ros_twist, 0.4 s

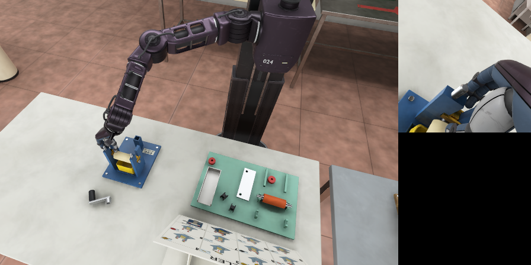R 449 -593 121, 12 10 -99, -24 -96 -13, 28, tips 12 19 104, 17 60 105, 3 60 105, -11 60 102, -23 62 92. Base. Camera 891 -237 860, -60 -4 -80, -9 100 3

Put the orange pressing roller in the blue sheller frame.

twist: {linear: {x: 0.007, y: 0.070, z: 0.117}, angular: {x: -0.02, y: 0.01, z: 0.11}}
gripper: {position: 0.045}
thumb: {thumb_x: 0.000, thumb_y: 0.000, thumb_z: 0.000}
index: {index_x: 0.000, index_y: 0.000, index_z: 0.000}
middle: {middle_x: 0.000, middle_y: 0.000, middle_z: 0.000}
ring: {ring_x: 0.000, ring_y: 0.000, ring_z: 0.000}
little: {little_x: 0.000, little_y: 0.000, little_z: 0.000}
cmd_vel: {linear: {x: 0.000, y: 0.000}, angular: {z: 0.000}}
